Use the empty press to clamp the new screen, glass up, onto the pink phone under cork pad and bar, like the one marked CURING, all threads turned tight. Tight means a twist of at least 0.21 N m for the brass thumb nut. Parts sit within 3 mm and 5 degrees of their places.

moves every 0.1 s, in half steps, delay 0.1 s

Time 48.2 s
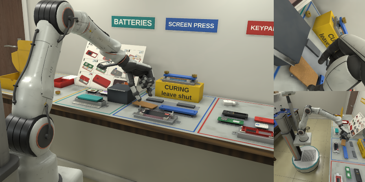C516 R512595566537589473562498579043t522522677i521611678m509562606r486557594l469555585e437502463

R499526497
R499538497
R498538499
R498530499
R499518497
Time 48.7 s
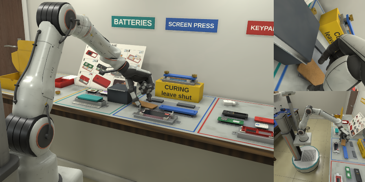C516 R512604566537589473562498579043t522522677i521611678m509562606r486557594l469555585e438503466

R499504497502500501500
R499500497
hold
hold
R501484498
R501468498
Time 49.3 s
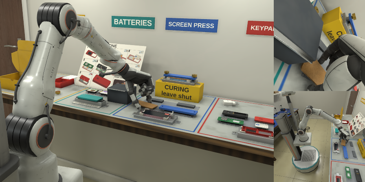C516 R511605566537589473562498579043t522522677i521611678m509562606r486557594l469555585e438503466

R500456500
R498458499
R499468497
R501480498
hold
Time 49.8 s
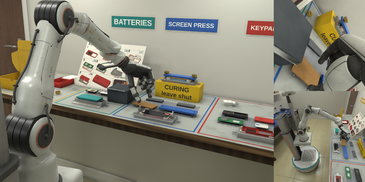C516 R512596566537589474562498579043t522522677i521611678m509562606r486557594l469555585e437502463

R499498497
hold
hold
R499512497
R499526497
R499538497
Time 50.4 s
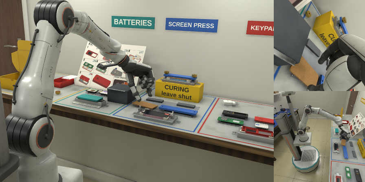C516 R512597566537589473562498579043t522522677i521611678m509562606r486557594l469555585e438502464

R500536500
R498528499
R499518497
R499506497
hold
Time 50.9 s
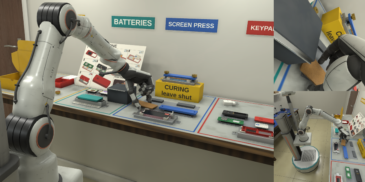C516 R512605566537589473562498578043t522522677i521611678m509562606r486557594l469555585e438503466

hold
R501484498
R501470498
R500458500
R498458499
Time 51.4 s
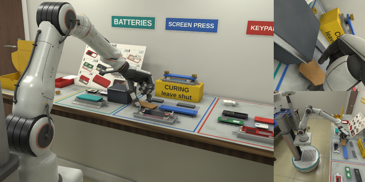C516 R512601566537589474562498579043t522522677i521611678m509562606r486557594l469555585e438503464

R499468497
R501480498
R501490498
hold
hold
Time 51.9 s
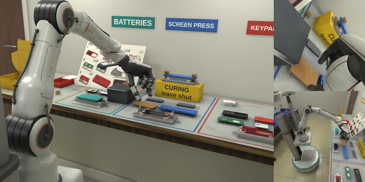C516 R512595566537589474562498579043t522522677i521611678m509562606r486557594l469555585e437502463

hold
R499512497
R499526497
R498538499
R498538499
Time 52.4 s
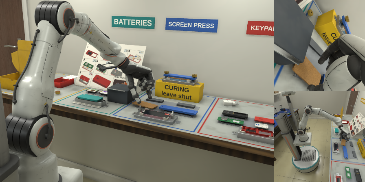C516 R512600566536589473562498578043t522522677i521611678m509562606r486557594l469555585e438503465

R499530497
R499518497
hold
hold
hold
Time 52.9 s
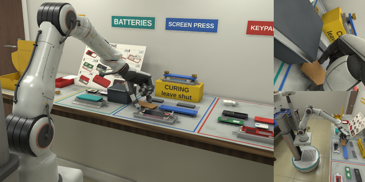C516 R511605566537589474562498578043t522522677i521611678m509562606r486557594l469555585e438503466

hold
R501484498
R501470498
R501458498
R498458499
R499468497
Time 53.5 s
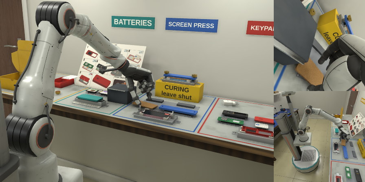C516 R512599566537589474562498579043t522522677i521611678m509562606r486557594l469555585e438502464

R498480499
R501492498
R501496498
hold
hold
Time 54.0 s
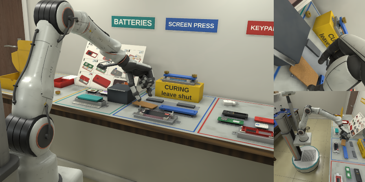C516 R512595566537589474562498579043t522522677i521611678m509562606r486557594l469555585e437502463

R499512497
R499526497
R499538497
R498538499
R498530499
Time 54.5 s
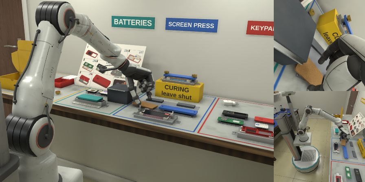C516 R512603566537589473562498578043t522522677i521611678m509562606r486557594l469555585e438503465

R499518497
hold
R499500497
hold
hold
Rt500504500i500497500
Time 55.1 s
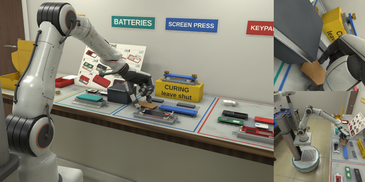C516 R511605566537589474562498579043t522522677i521611678m509562606r486557594l469555585e438503466

Rt500506500i500495500
Ri500495500
Rt500505500i500495500
Rt500505500i500495500
Ri500495500
Rt500502499i500498499m500500499
Rt500506499i500494499m500500497r500501498l501500498
